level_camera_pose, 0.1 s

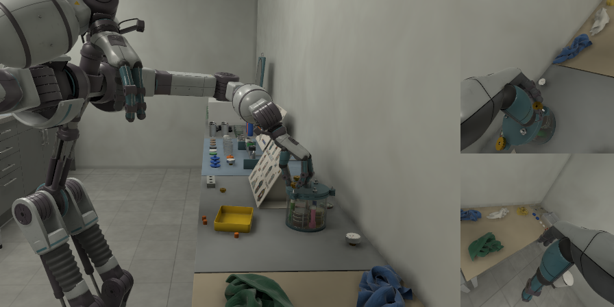R -230 119 902, 0 100 1, 51 1 -86, 119, tips 21 -14 152, 30 130 154, 6 130 155. L 230 431 1347, 0 100 0, -91 0 42, 17, tips 21 -39 153, 34 -75 154, 9 -78 154. Base. Camera 1417, 0 24 97, 100 -1 0
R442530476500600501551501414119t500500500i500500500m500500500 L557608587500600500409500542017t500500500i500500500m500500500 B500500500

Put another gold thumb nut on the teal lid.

L557609586500600499409500542002t501490497i499505498m500505498
